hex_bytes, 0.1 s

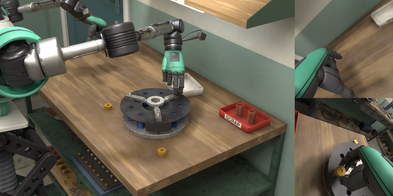R 105 703 1327, -1 100 -2, 1 -2 -100, 15, tips 8 32 123, 23 64 125, 6 60 124, -10 43 56, -22 42 51. L -196 650 1625, 1 100 0, -83 0 -55, 72, tips 16 13 123, 15 -106 124, 6 -43 74, -10 -40 66, -22 -39 59. Base. Camera 796, 0 48 87, 100 0 0

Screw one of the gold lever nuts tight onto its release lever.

800800800800800800FFF8008008008067E87F28008008008008008008008008008008008008008008003FA800800800800800800800800800800800800800800800800800800
